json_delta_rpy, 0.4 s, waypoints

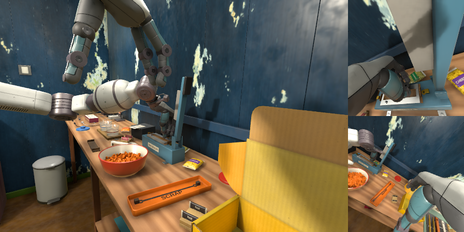R 577 -352 359, 0 0 -100, 100 0 0, 119, tips 21 -14 152, 30 130 154, 6 130 155. L 933 23 107, 0 0 -100, -94 -34 0, 14, tips 20 -42 153, 33 -77 154, 9 -75 154. Base. Camera 472 -653 345, 58 79 -18, 81 -59 2

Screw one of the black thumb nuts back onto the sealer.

{"right": {"position": {"x": 0.2, "y": -0.1, "z": 0.0}, "thumb": {"thumb_x": -0.1, "thumb_y": 0.1, "thumb_z": 0.0}}, "left": {"position": {"x": -0.9, "y": -1.3, "z": -6.9}, "rotation": {"roll": 0.1, "pitch": 0.2, "yaw": 0.0}, "grip": 0.00, "thumb": {"thumb_x": 1.9, "thumb_y": -19.5, "thumb_z": -6.2}, "index": {"index_x": -1.5, "index_y": 10.3, "index_z": -3.0}, "middle": {"middle_x": -0.3, "middle_y": 7.1, "middle_z": -2.8}}, "base": {"forward": 0.0, "left": -0.1, "turn_left": 0.0}}
